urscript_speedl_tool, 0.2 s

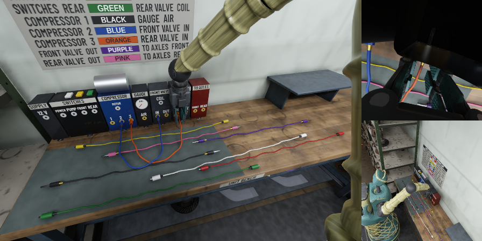R -8 435 577, -2 100 9, 97 0 25, 26. Head -4 39. Camera 499, 0 62 78, 100 0 0

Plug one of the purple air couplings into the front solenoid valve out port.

speedl(in_tool([-0.049, 0.009, -0.066, 0.02, 0.00, -0.27]), a=5)
rq_move(198)
set_head([0.00, 0.00])
